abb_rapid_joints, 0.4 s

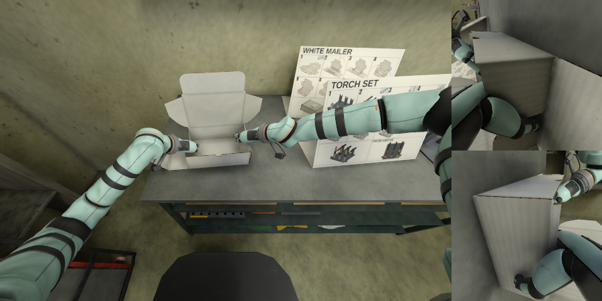R joints 101 54 -113 103 3 -12 49, 571 -75 42, 69 5 -73, -6 100 1, 13, tips 11 29 102, 18 55 104, 3 54 104. L joints 34 36 -24 111 66 -77 -34, 540 141 18, 64 13 -76, -9 99 9, 0, tips 12 -34 104, 18 -43 104, 5 -43 105. Torso joints 229. Base. Head 0 43. Camera 148 -1 487, 63 0 -78, 0 -100 0
T_ROB_R: MoveAbsJ [100.6,54.2,-112.7,102.8,3.5,-12.5,48.6], vmax, fine, tool0;
T_ROB_R: g_MoveTo 13.2;
T_ROB_R: Set_thumb [10.6,28.8,102.0];
T_ROB_R: Set_index [17.9,55.4,104.1];
T_ROB_R: Set_middle [3.2,53.7,103.5];
T_ROB_L: MoveAbsJ [34.2,36.4,-23.6,110.9,66.4,-76.5,-34.4], vmax, fine, tool0;
T_ROB_L: g_MoveTo 0.0;
T_ROB_L: Set_thumb [11.8,-33.7,104.4];
T_ROB_L: Set_index [17.8,-43.3,104.2];
T_ROB_L: Set_middle [4.8,-42.7,104.8];
Set_torso [228.8];
Set_base [0.0,0.0,0.0];
Set_head [0.0,43.0];

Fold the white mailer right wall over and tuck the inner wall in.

T_ROB_R: MoveAbsJ [101.4,53.0,-114.0,103.1,4.2,-14.7,48.5], vmax, fine, tool0;
T_ROB_R: g_MoveTo 0.0;
T_ROB_R: Set_thumb [17.1,54.1,90.7];
T_ROB_R: Set_index [16.9,38.9,98.0];
T_ROB_R: Set_middle [3.6,44.8,100.2];
T_ROB_L: MoveAbsJ [34.2,35.1,-24.4,110.1,64.3,-75.3,-35.3], vmax, fine, tool0;
T_ROB_L: Set_thumb [17.2,-68.9,82.7];
T_ROB_L: Set_index [15.6,-23.7,92.7];
T_ROB_L: Set_middle [4.1,-32.3,98.5];
